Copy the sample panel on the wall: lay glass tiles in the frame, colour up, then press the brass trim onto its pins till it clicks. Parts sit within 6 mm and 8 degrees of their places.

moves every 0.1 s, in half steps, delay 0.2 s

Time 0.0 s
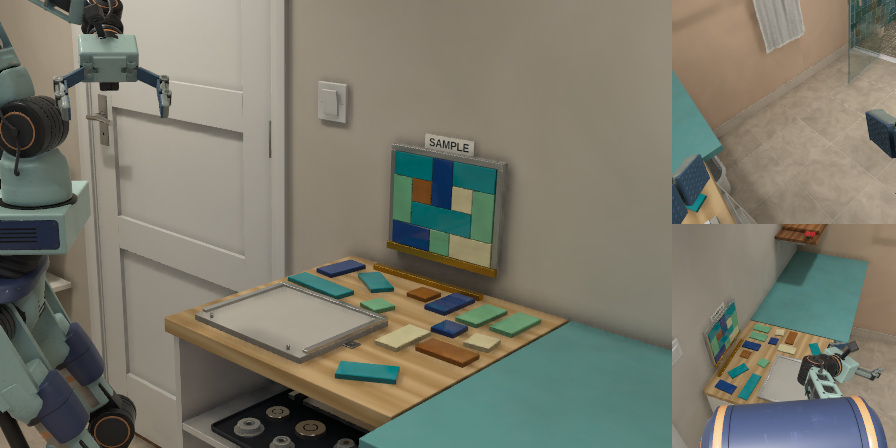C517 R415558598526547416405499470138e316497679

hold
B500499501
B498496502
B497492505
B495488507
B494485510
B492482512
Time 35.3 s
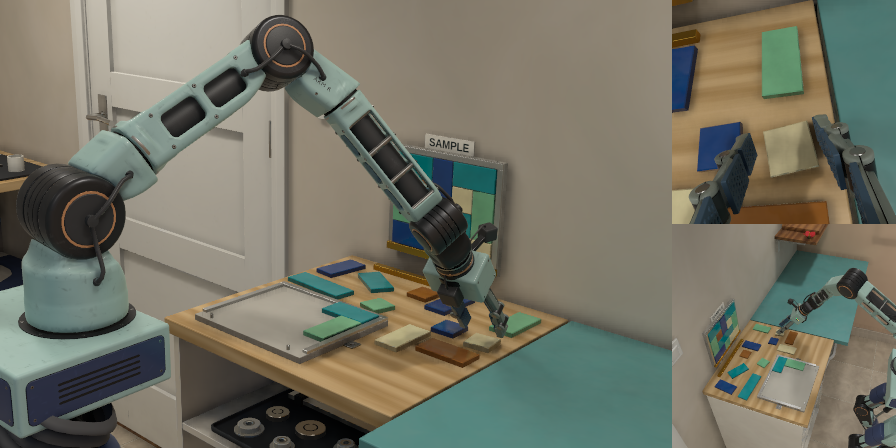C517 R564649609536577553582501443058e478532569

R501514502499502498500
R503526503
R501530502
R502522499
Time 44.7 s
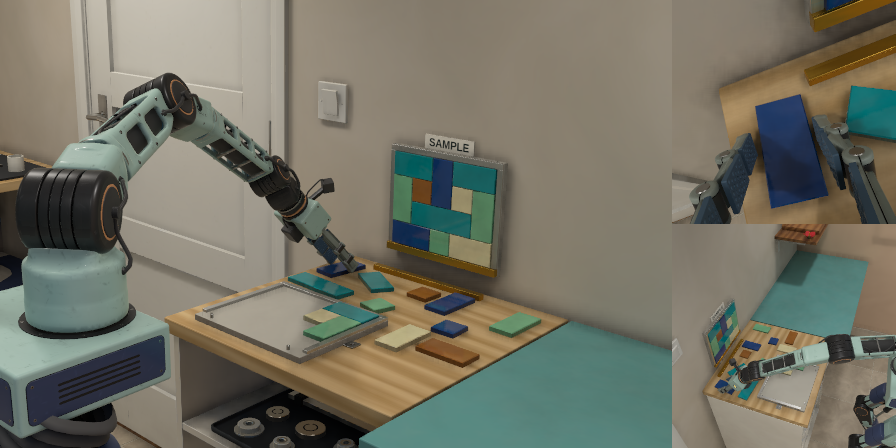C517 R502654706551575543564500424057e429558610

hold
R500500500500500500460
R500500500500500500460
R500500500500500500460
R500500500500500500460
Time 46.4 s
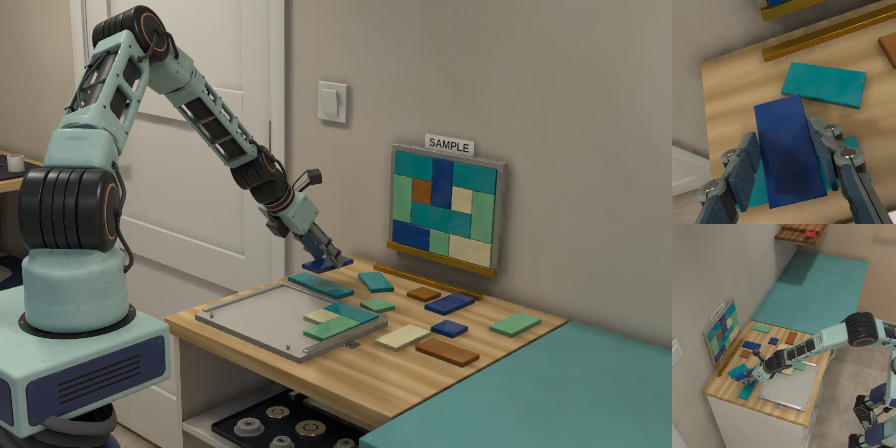C517 R494643679548574546569501428048e421531600

R473504398500496500500e484460470
R476508406498496501500e488472477
R477514418e491482484
R483514437497498499500e494492492
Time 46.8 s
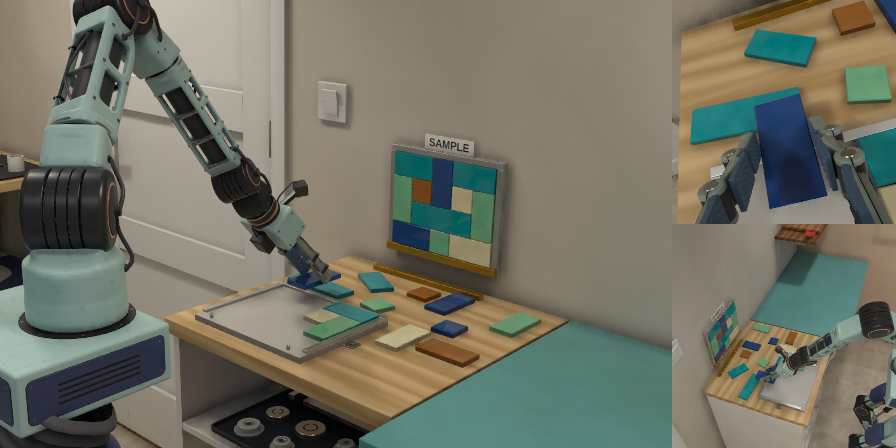C517 R488643656546574549572501431048e416520593

R489512461
R496506482500500500500
R499502494
hold
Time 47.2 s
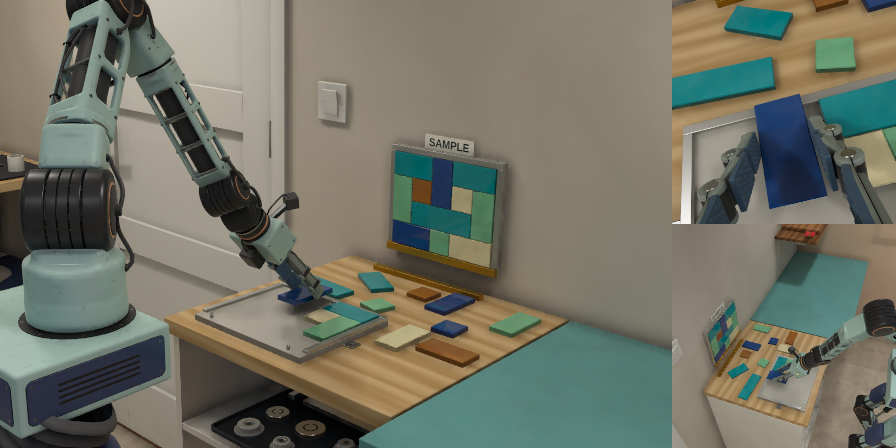C517 R485646644545575549573500432048e414517590

hold
R498512501
R498522501
R498524501
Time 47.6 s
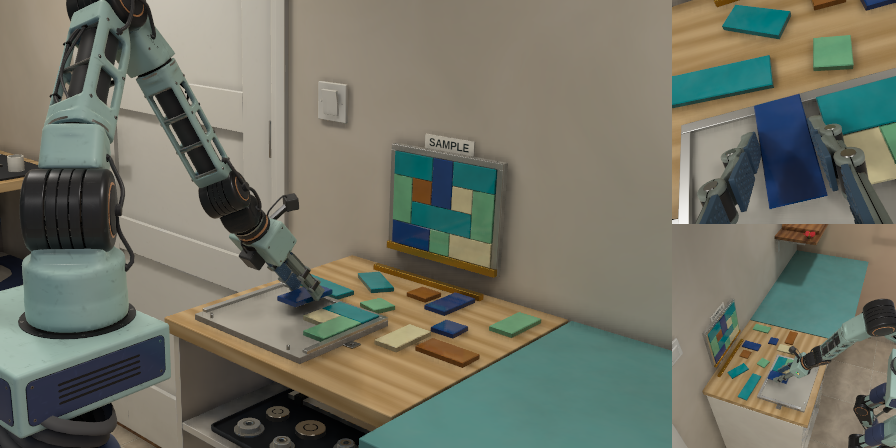C517 R485646644545575549573500432048e414517590

R501516502
R503510503
R504504505
hold
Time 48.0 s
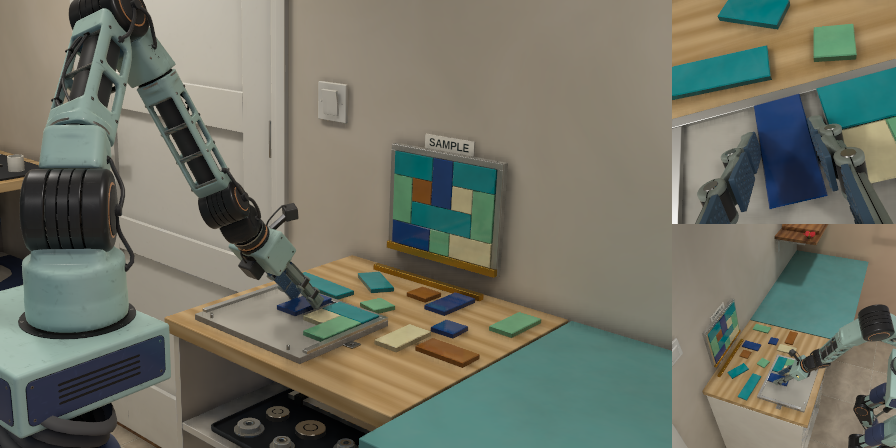C517 R485651644545575549573500432048e414521594

R501500502
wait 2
R501502502500500500510
R501502502500500500506
hold
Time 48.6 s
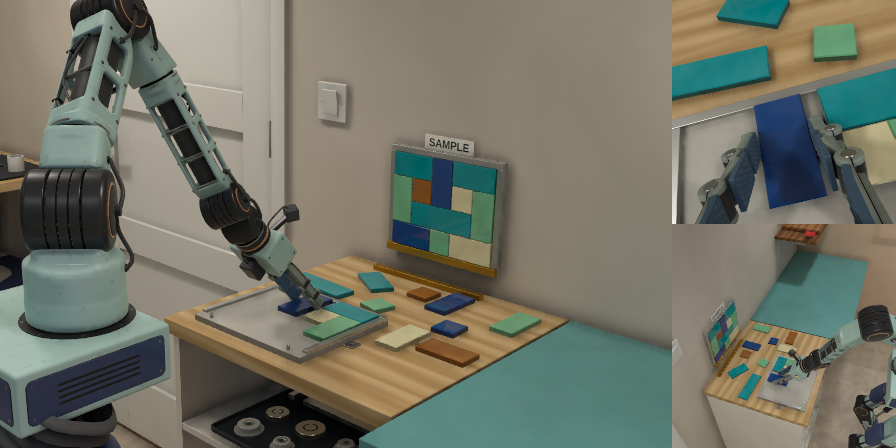C517 R485651644545575549573500432048e415522594

hold
R499498498496500495500
R498496501488500488500
R497492503483500481500
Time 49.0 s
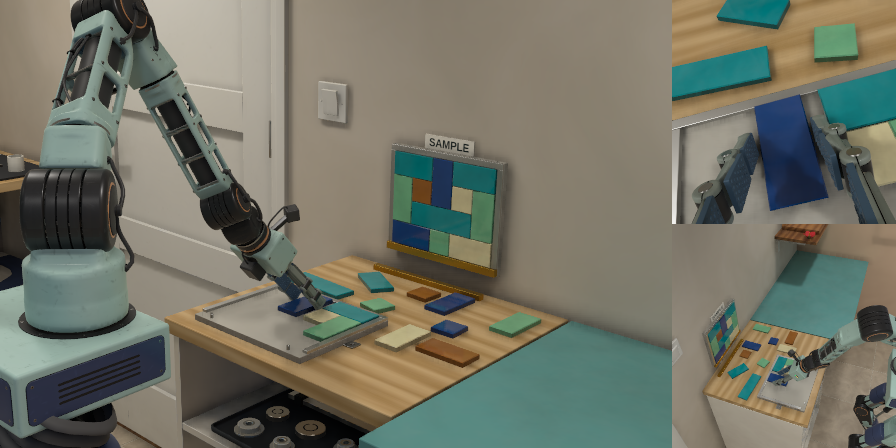C517 R486651645545575549573500432054e415522594

R497492503480500480500
R502494499485500485500
R510496489
R519498483
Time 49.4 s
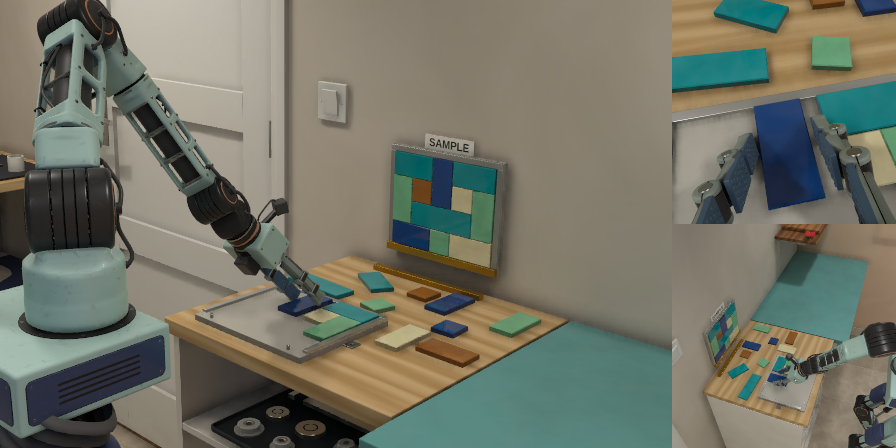C517 R485650645554574541573484433054e401526596

R519500483
R511500491
R505500496499500498500
hold
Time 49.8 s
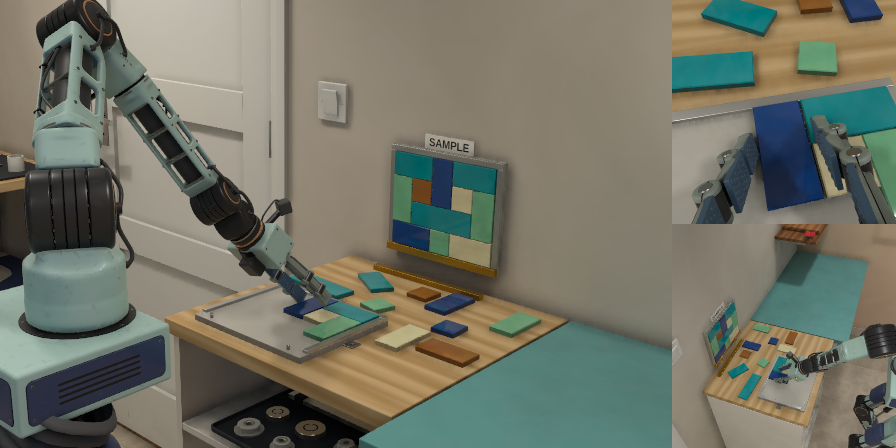C517 R488649642556573539572480433054e401527596

hold
R498500501500500500503
R497498503
R496488506
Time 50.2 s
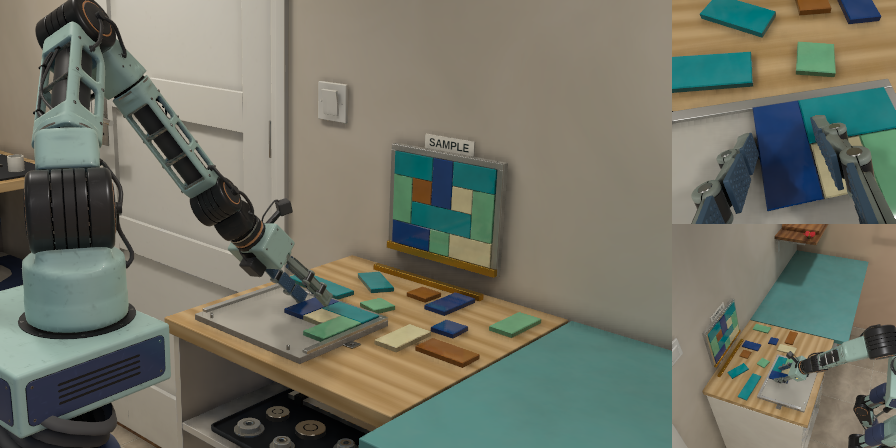C517 R488649642556573539572480434055e400527597

R501478508501496502500
R515472520502484504500
R528474534501472506500
R537482545501466508500
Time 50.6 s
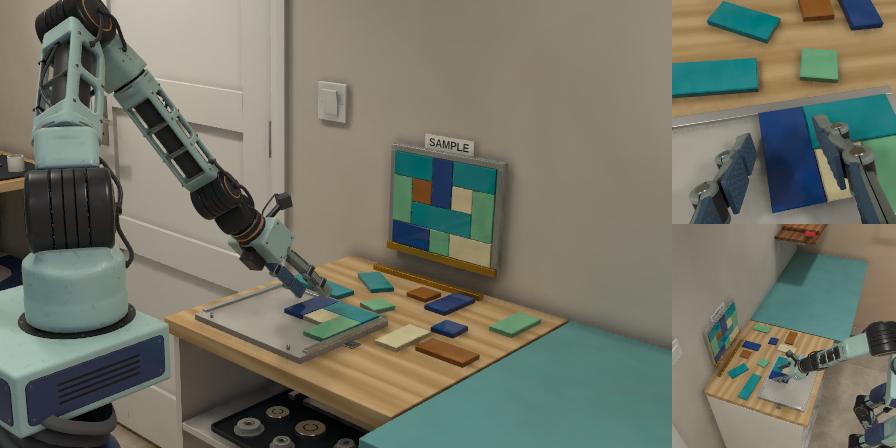C517 R488646643555573540574480436058e401525595

R540492550503464507500
R540498550503462507500e641486464
R538498551504462509500e646494455
R540496550504462509500e643504448
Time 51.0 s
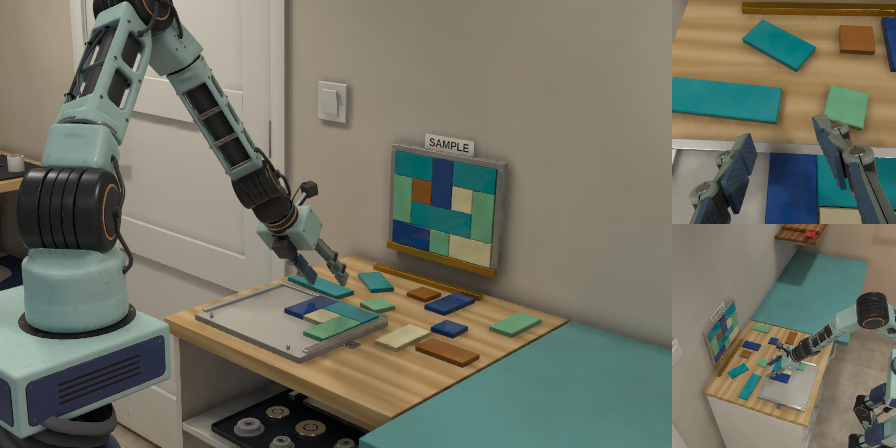C517 R496643653540575553588485456058e424518590

R534498548502464510500e638518441
R532498543501468508500e625528443
R535496539505470507500e592534462
R534498537505472507500
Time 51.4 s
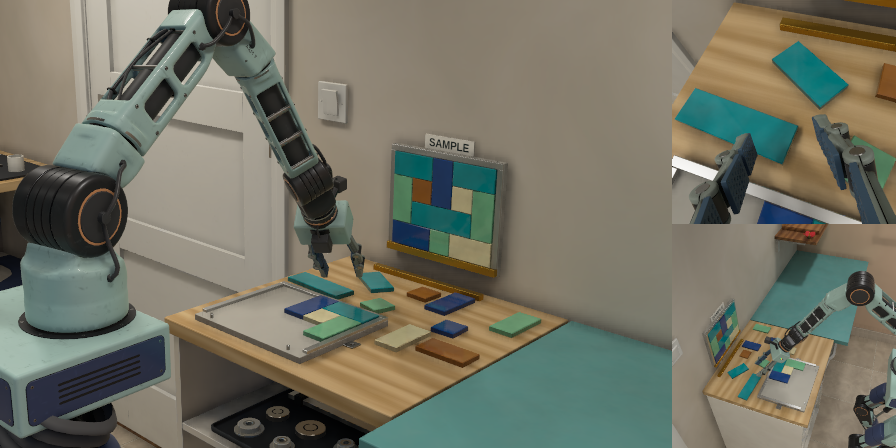C517 R503643662522577561597490477058e453519580

R535506544503468507500
R540510552501464508500
R548518555501466506500
R548524555502470505500
